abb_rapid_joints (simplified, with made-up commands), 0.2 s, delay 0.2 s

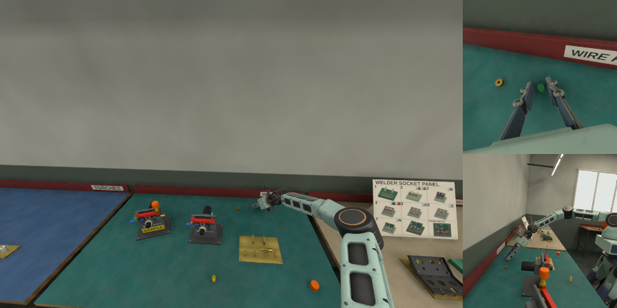R joints 26 85 58 69 110 -23 -3, 783 140 30, 51 39 -76, 61 -79 0, 31. Torso joints 403. Base. Camera 10 153 770, 88 18 -44, 20 -98 0
MoveAbsJ [26.0,84.6,58.1,68.5,110.0,-22.6,-2.7], v10, fine, tool0;
g_MoveTo 31.2;
Set_torso [402.9];
Set_base [0.0,0.0,0.0];

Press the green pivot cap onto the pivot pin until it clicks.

MoveAbsJ [26.0,84.5,57.9,68.6,109.9,-22.6,-2.5], v10, fine, tool0;
g_MoveTo 7.1;
Set_base [0.0,-0.2,0.0];
